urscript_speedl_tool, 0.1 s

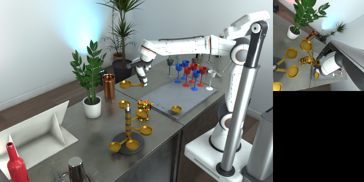R 40 769 1345, 20 97 9, -40 -1 92, 11, tips 21 43 176, 22 87 178, 10 64 89, -14 60 80, -31 59 73. Base. Camera 1115, 0 53 85, 100 0 0

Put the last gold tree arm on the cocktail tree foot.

speedl(in_tool([0.227, -0.152, -0.037, 0.07, -0.01, 0.31]), a=5)
rq_move(255)
set_thumb([0.000, 0.000, 0.000])
set_index([0.000, 0.000, 0.000])
set_middle([0.000, 0.000, 0.000])
set_ring([0.000, 0.000, 0.000])
set_little([0.000, 0.000, 0.000])
set_base([0.000, 0.000, 0.00])
